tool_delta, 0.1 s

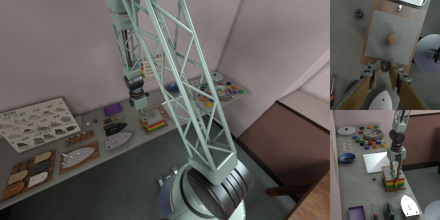R -175 698 533, 0 100 0, 55 0 -84, 27. Base. Head -28 49. Camera 838, 0 75 66, 100 0 0

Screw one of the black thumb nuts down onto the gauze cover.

R500500499501499521491 E501499
